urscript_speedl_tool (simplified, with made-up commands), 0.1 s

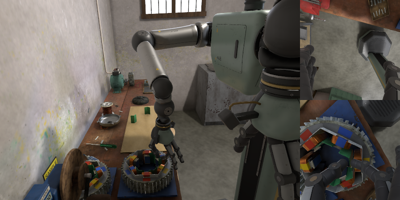R 23 538 681, -8 100 4, 86 8 -50, 5, tips 0 -14 144, 23 87 141, 0 8 144, -23 78 144. L 186 249 266, 0 100 0, -16 0 99, 126, tips 0 76 145, 23 -74 147, 0 -74 147, -23 -74 147. Base. Camera 649, -2 38 93, 100 4 0

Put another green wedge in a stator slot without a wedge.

right: speedl(in_tool([0.003, -0.006, -0.069, 0.00, 0.00, 0.00]), a=5)
right: rq_move(236)
right: set_thumb([0.000, 0.000, 0.000])
right: set_index([0.000, 0.048, -0.033])
right: set_middle([0.000, 0.016, 0.010])
right: set_ring([0.000, 0.072, -0.039])
left: speedl(in_tool([0.000, 0.000, 0.000, 0.00, 0.00, 0.00]), a=5)
left: rq_move(0)
left: set_thumb([0.000, 0.000, 0.000])
left: set_index([0.000, 0.000, 0.000])
left: set_middle([0.000, 0.000, 0.000])
left: set_ring([0.000, 0.000, 0.000])
set_base([0.000, 0.000, 0.00])
